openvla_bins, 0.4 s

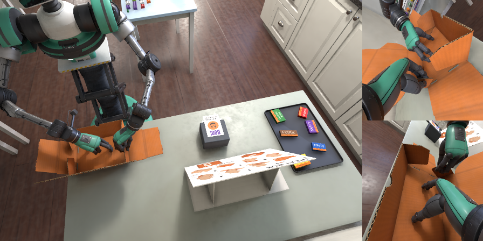R -397 134 1000, 2 53 85, 99 9 -8, 89, tips 15 -3 126, 23 100 126, 6 104 124, -10 41 60, -21 40 54. L -258 132 951, 4 81 59, 95 -21 22, 0, tips 12 -40 123, 24 -50 124, 7 -52 125, -10 -42 56, -22 -42 51. Base. Camera 927, -4 -52 -86

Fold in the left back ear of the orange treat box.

128 128 128 128 128 128 229 128 127 128 128 128 128 128 127 128 128 129 127 128 129 127 127 128 139 137 127 130 0 129 128 128 129 127 129 128 129 128 128 127 127 128 128 128 128 128 128
